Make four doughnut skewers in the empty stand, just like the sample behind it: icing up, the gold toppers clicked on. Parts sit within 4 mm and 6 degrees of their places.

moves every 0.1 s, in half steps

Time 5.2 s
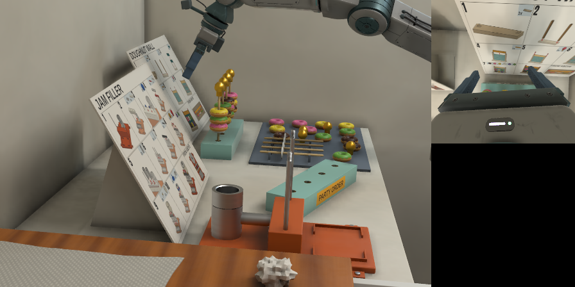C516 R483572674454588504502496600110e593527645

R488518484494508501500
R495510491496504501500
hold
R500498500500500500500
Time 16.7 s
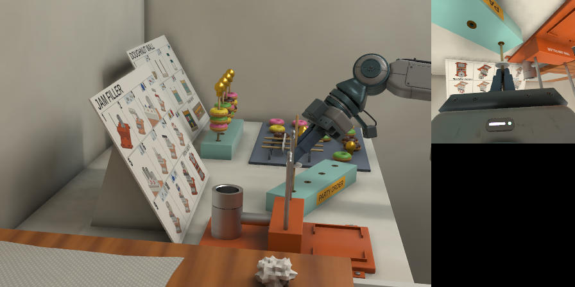C516 R540596561432570479530500404005e665560555

R494506499
R498506500
R500510500
R502514500
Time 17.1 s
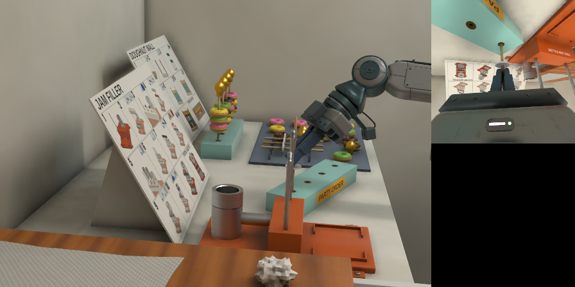C516 R540597561432571479530500404005e665561555

R500512500
Re498512500
hold
hold
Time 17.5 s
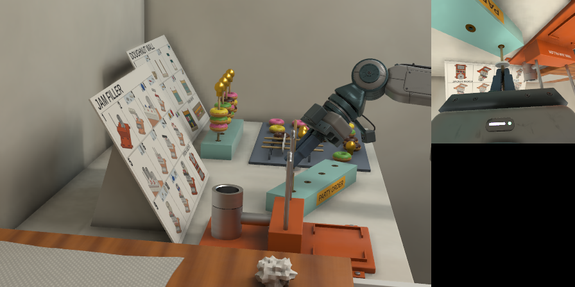C516 R540598561432571479530500404005e665563555

R502510502498500500508
R500522502496500499500
R499526504494500499500
R499520504494500499500
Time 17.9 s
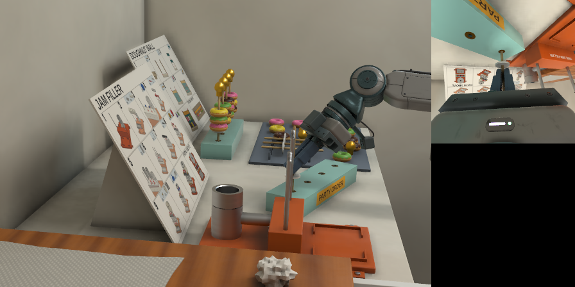C516 R540602561433570477529497404006e664564555

R500514502496500499508
R500508500
hold
R500502500500500498522
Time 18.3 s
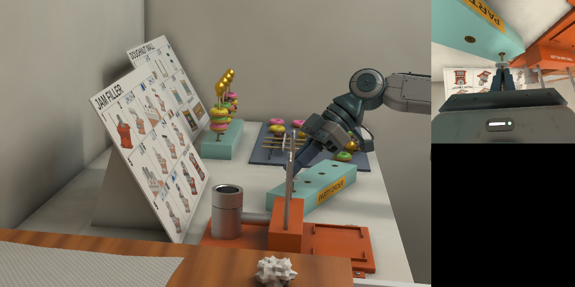C516 R540604561433570476529496405020e664565555

hold
hold
hold
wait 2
R515496506
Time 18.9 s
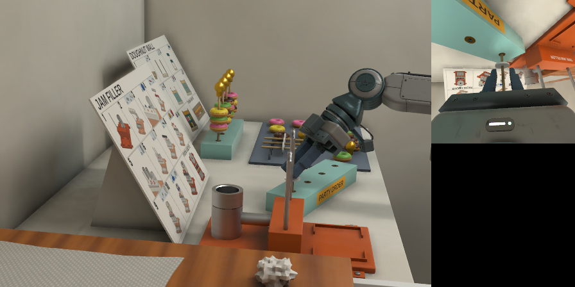C516 R540604561433570476529496405028e664564555

R534488514502502500500
R556476529498506498500e545486495
R565468547491512494500
R559462572472522485500
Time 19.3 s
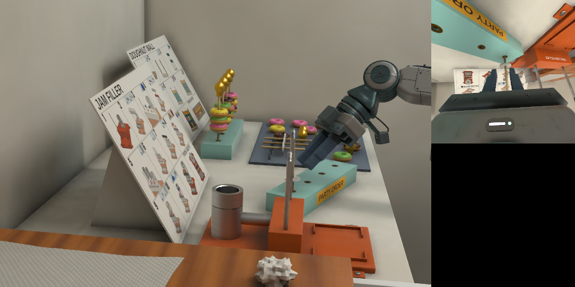C516 R550600567433571477525493404028e672561554

R550460589457532477534
R543460600450540470500e474394522
R541460600451542468500e465398529
R541458600453542466500e457396538
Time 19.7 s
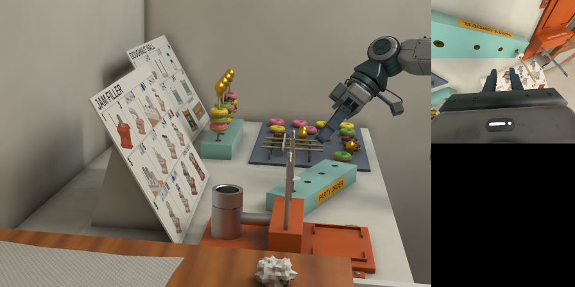C516 R559591586440574470496460409028e669541558

R543462600453542464500e454396547
R542468602455544462500e451402553
R542476604458546461500e446412558
R544486606460548459500e439424563
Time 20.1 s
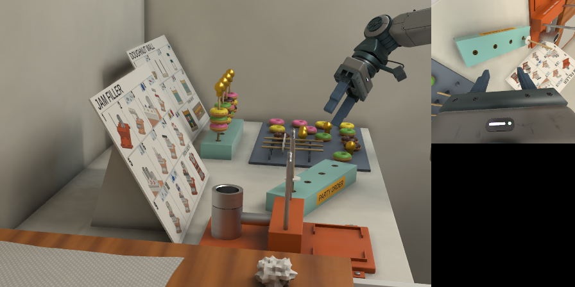C516 R568584607450578462457440433062e659520569

R545496609462548457500e433436566
R544508606464548458500e424448567
R544518604467550456500e418462570
R544530604471550457500e414476569
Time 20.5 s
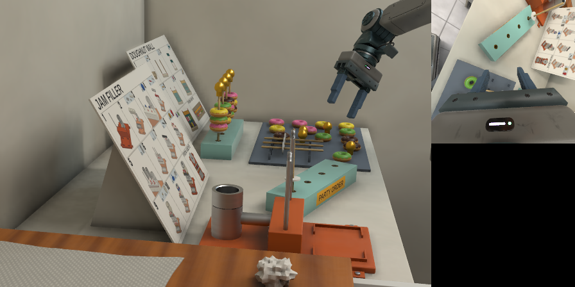C516 R578585629460581457421446471062e644509583

R544536602474548457500e409490572
R543542600476548458500e405500576
R541544600479548456500e402512577
R541546600483548457500e406522580
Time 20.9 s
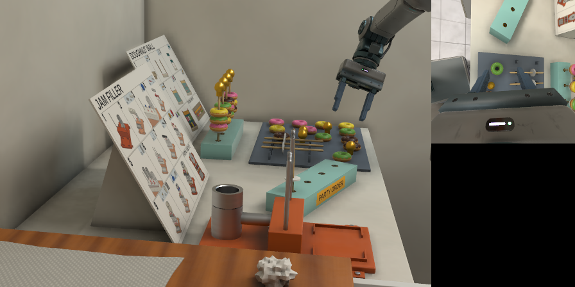C516 R587593650470584455405472510062e624508599

R541548596484548459500e410532581
R536556581489540466500e419540572
R525562561492530474500e432546558
R515554533496516485500e454540537
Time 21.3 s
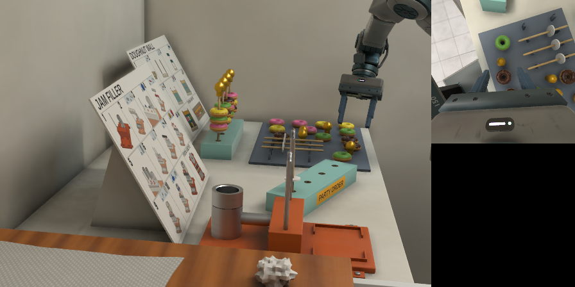C516 R594605667478586454408498539062e607516615

R506540513
R502522502502502500500
hold
hold
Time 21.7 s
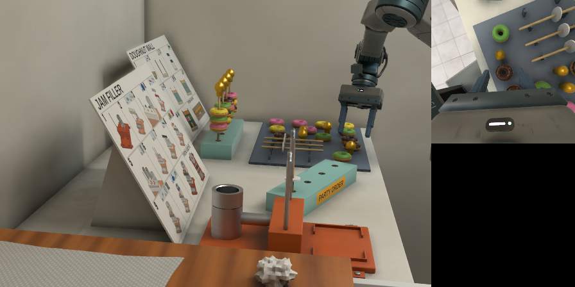C516 R594610669479587455409500542062e603520617

hold
hold
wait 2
R498512498
R496524497
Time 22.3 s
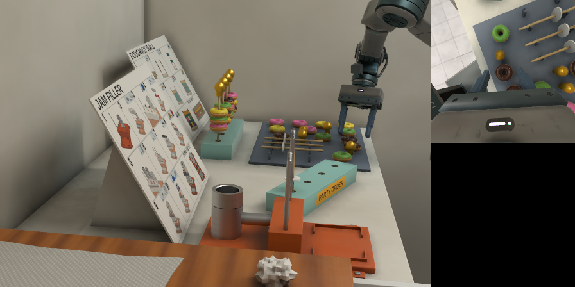C516 R594611668479587455409500542062e603520617

R494534497
R496534497
R498530500e485526504
R500524500
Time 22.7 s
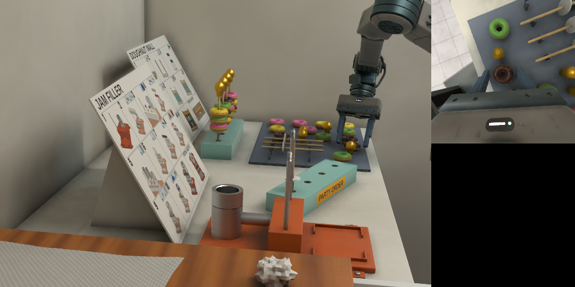C516 R594617668479587455409500542062e600525618

R500514500
R500506500
hold
hold
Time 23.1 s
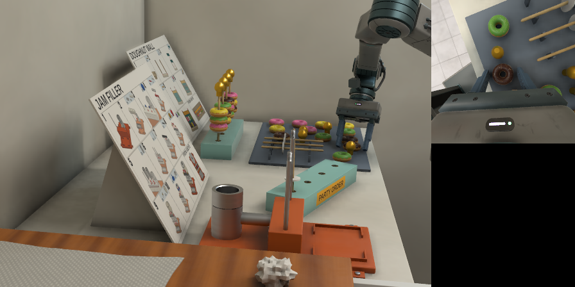C516 R593620668479587455409500542062e600526618

R500502500500500500477
hold
hold
hold
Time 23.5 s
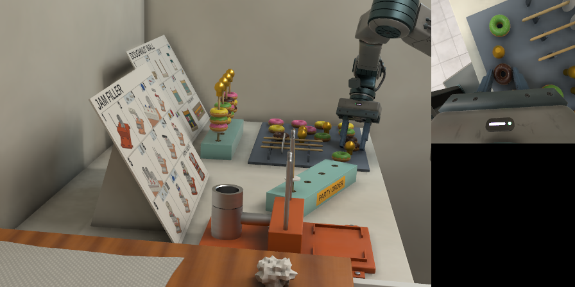C516 R594620668479587455409500542042e599526618

hold
hold
hold
R498484500
R497464495500500500500
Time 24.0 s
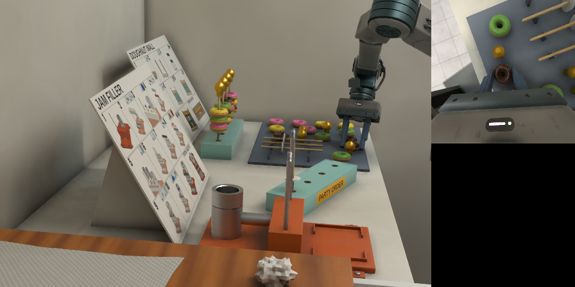C516 R593619668479587455409500542041e600525618

R491440480500504500500e538460468
R484426461500508500500e556454444
R474430435500512500500e572456420
R465442415500516500500e582468408
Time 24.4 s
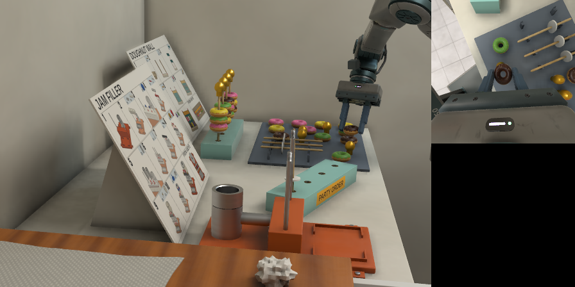C516 R591607662477587456411500546040e611516607

R459454404500520500500e588480405
R457458402500520502500e592490409
R457460402498520502500e593498416
R459460402498520502500e591504424
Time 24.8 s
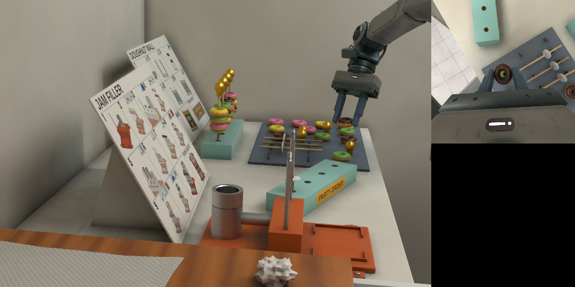C516 R583597643472587459418500557040e630514588

R457460402500520500500e590508431
R457460402500520500500e587514439
R459462402500520502500e581518448
R459462402498520502500e574520455
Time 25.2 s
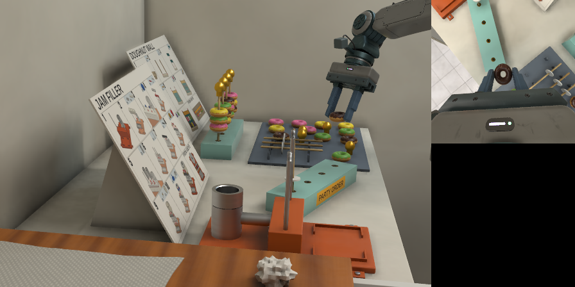C516 R573588620465587465428500570040e648517575

R459460402498520500500e565522462
R457460402500520500500e556526466
R459462402500520502500e547526471
R459466402500520502500e539528474
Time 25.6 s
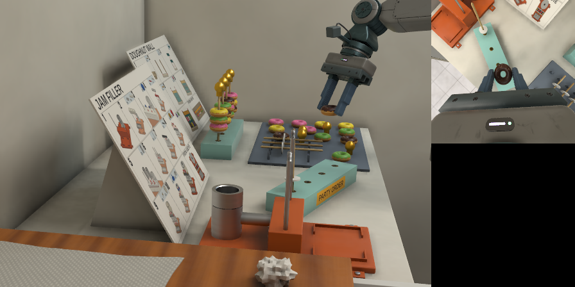C516 R564580599461587470439500579040e660522568

R457470402498520500500e526530478
R457478400498518500500e515532480
R461486403498516502500e507534483
R463494413500512502500e500532486
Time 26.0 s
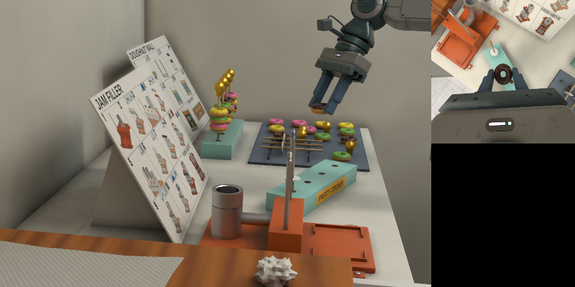C516 R557575581458587475449500586040e664528563

R472500435500510500500e495524491
R480502458e495516493
R491500480
hold
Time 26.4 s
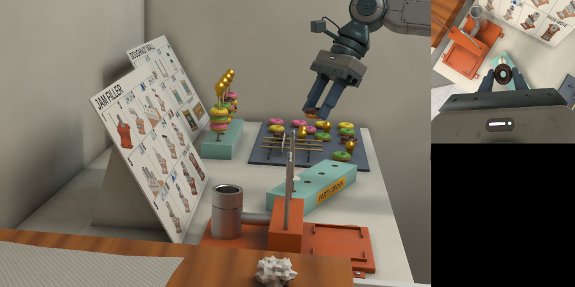C516 R552575568456587477454500589040e662532562

hold
hold
hold
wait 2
R487500494
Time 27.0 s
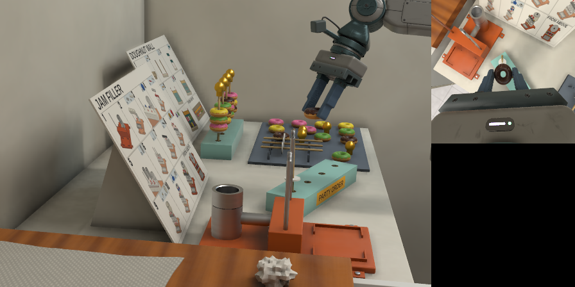C516 R552575568456587477454500589040e662532562

R472502487
R458504483
R455504481
R462508482e467516503
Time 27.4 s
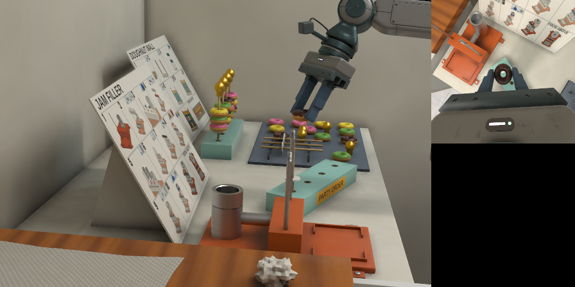C516 R544576565456587477454500589040e656533563

R472514485
R487524492
R496536497498500502500
R502552500496500499500e501524492
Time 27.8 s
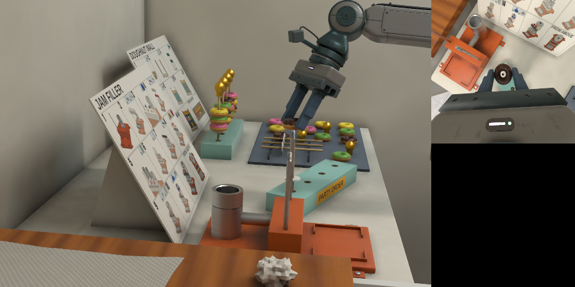C516 R540579563456587477454500589040e653536563

R502562498
R502570498496500497500
R502570498497500495500e495528493
R502564500497502495500e491528494
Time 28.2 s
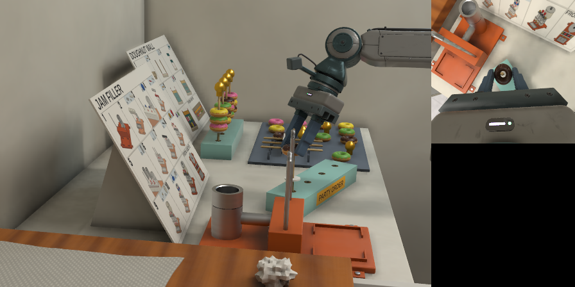C516 R541593562457587475454503589040e652542561

R502556498496500497500e495524495
R502540500e496514497
R500526500e498512498
R500512500e500508498
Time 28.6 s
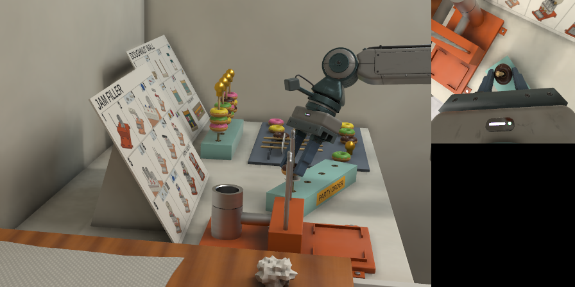C516 R541604562459587473454505589040e651546560

R502506500500500500516
hold
R500500500
hold
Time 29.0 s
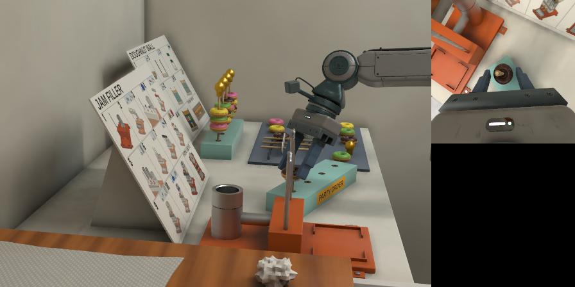C516 R541604562459587473454505589056e651547560

hold
hold
R511488508
R524474516502500500500
R544454527504500503500e543472495
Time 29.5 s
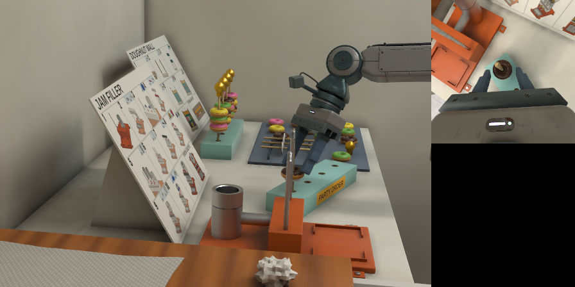C516 R545601564458587474454505589056e653545560

R559438536503500505500e562466494
R567430547505500505500e563460498
R565432561506502503506e556456505
R550444581e531456511
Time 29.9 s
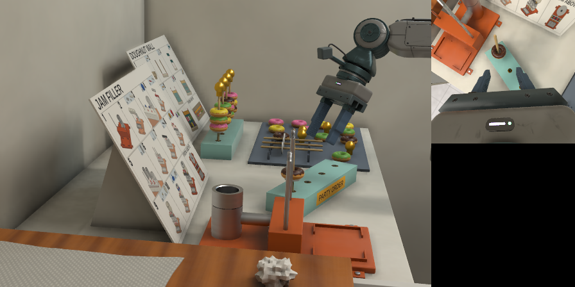C516 R556589573456586477454501589058e666537560

R537456599e508456515
R527464610e487456520
R525468611e478458523
R523470611e472458526
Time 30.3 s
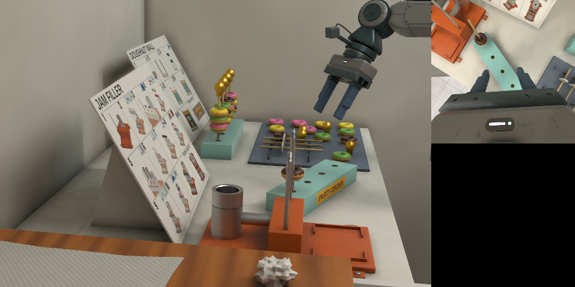C516 R564580597455586477455500589062e665527564

R523470611e467456529
R523468611e462456532
R523468611500502500500e460456536
R521470611e457456542
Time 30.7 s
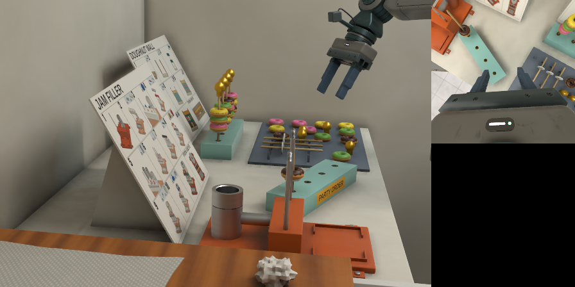C516 R568574617455586477455500589062e657518571

R520474613e452454547
R516480614e445456554
R510488615502502498500
R500500615
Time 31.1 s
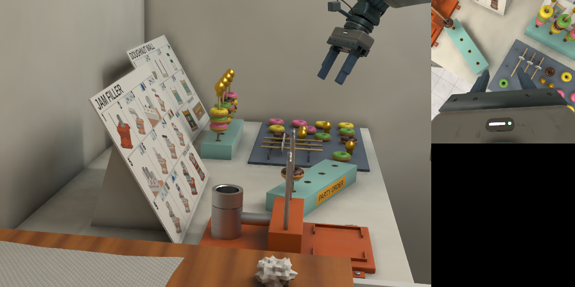C516 R571570644455587478456500590062e646509582

R491510616e422470579
R484522613e416480582
R477532608500502500500e413492585
R469542602e413504585
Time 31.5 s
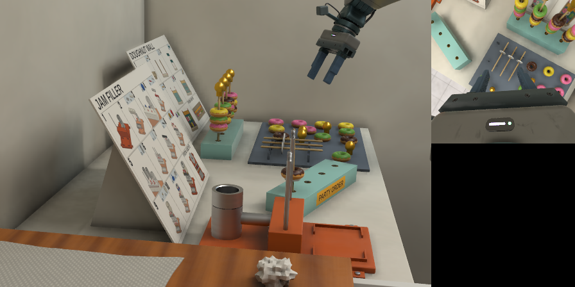C516 R567575667455587478456500590062e629504599

R464550599e413516585
R460556595e416528584
R457558592e420538582
R457558590e426544581
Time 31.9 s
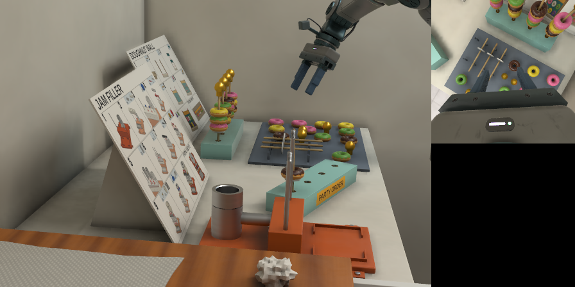C516 R559585684455587478456500590062e611509617

R457558590500502500500e432550582
R457560590e438554583
R458562586e446556581
R466566572e457556568
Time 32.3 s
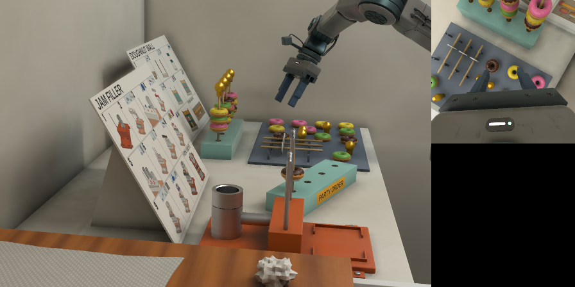C516 R549599705455587478457501590062e598520635

R475568553502502500500e465552551
R485558528e477540529
R494542511e486528512
R500522502e493514503
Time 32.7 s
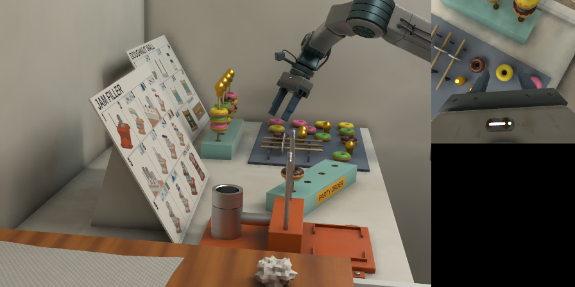C516 R547610710455587479458500591062e593529643

R500508500
hold
hold
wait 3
R498510500
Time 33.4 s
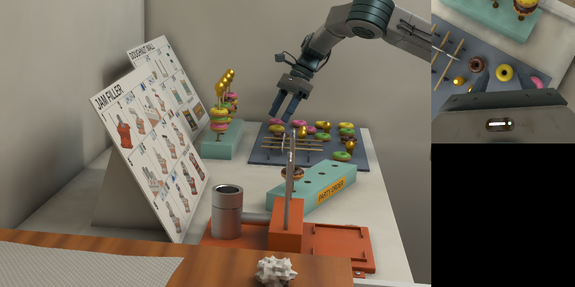C516 R547610710455587479458500591062e592529643

R496522499
R494532501
R496534501
R498530500
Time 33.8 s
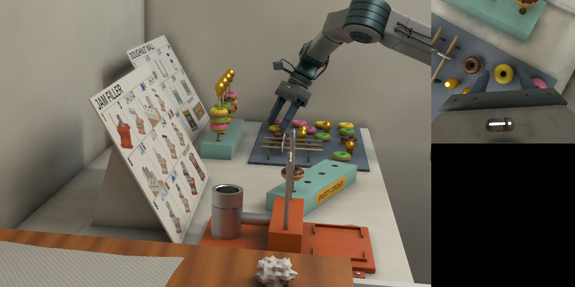C516 R546617711455587479458500591062e591532644

R500524500
R500514500
R500506500
hold
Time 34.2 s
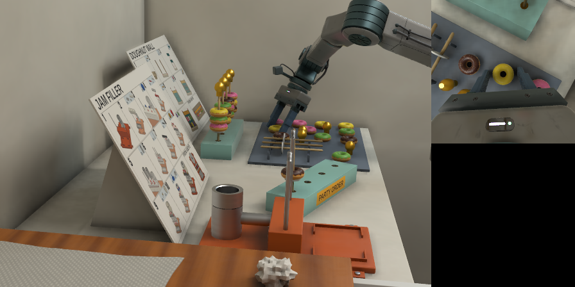C516 R546619711455587479458500591062e590534645

R500500500500500500477
hold
hold
hold
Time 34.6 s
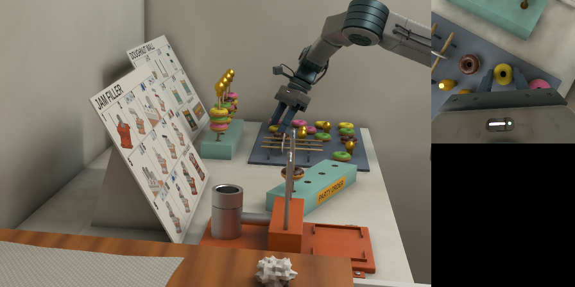C516 R546619710455587479458500591043e590534645

hold
hold
hold
R491488494e501500492
R482472489e504494486
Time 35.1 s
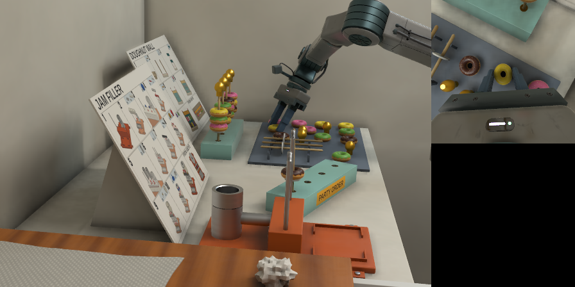C516 R545619710455587479458500591041e591534644

R470452473e510480475
R463438455e516468462
R470436432e524462441
R484446410e530460426
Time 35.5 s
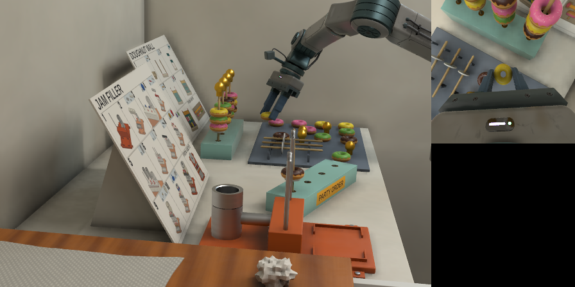C516 R539606699455587479458500591041e594528636

R498458398500498500500e538462415
R507466394e544464414
R511470392e550466415
R511470392e554468418
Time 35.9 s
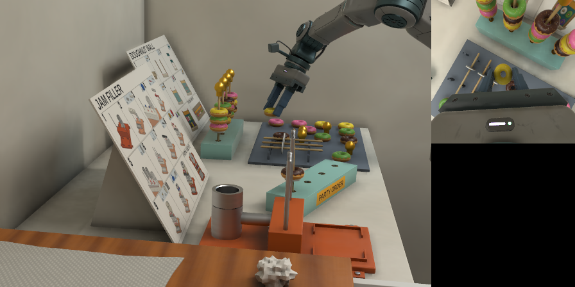C516 R540599677455587479457500590041e603520618

R511472392e557472420
R511472394e561474423
R511472392500498500500e564478427
R511470392e568480432
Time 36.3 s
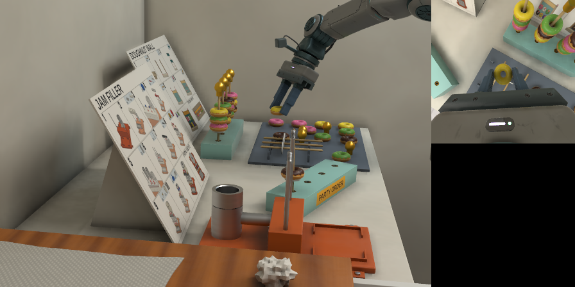C516 R542593654455587478456500590041e616515602

R511470392e571484436
R511470392e572486441
R511470392e574490445
R509470392498498502500e571494449
